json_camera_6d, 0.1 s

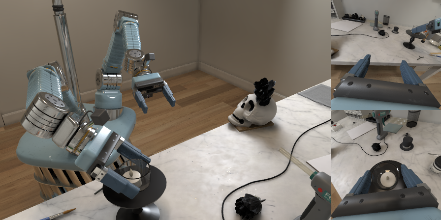R -58 137 632, 81 57 14, -19 48 -86, 85. L -21 -17 951, 40 70 -59, -91 23 -35, 84. Camera 547, -3 -88 -48
{"right": {"position": [-0.058, 0.137, 0.632], "rotation": [0.551, -0.670, -0.497, -0.192, 0.479, -0.857], "gripper": 0.085}, "left": {"position": [-0.021, -0.017, 0.951], "rotation": [0.114, -0.678, -0.726, -0.908, 0.226, -0.353], "gripper": 0.084}}

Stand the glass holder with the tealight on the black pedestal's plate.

{"right": {"position": [-0.061, 0.133, 0.631], "rotation": [0.550, -0.672, -0.496, -0.192, 0.477, -0.858], "gripper": 0.085}, "left": {"position": [-0.021, -0.017, 0.951], "rotation": [0.113, -0.678, -0.727, -0.908, 0.226, -0.352], "gripper": 0.084}}
